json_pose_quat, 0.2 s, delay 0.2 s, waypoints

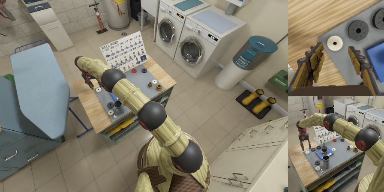R 694 485 886, 0 -1 -100, -4 -100 1, 57. Camera 47 188 1731, 48 -10 -87, -19 -98 1
{"arm": {"position": [0.694, 0.485, 0.886], "rotation": [0.003, 1.000, -0.021, 0.001], "gripper": 0.057}}

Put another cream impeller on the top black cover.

{"arm": {"position": [0.695, 0.488, 0.865], "rotation": [0.001, 0.999, -0.046, 0.005]}}
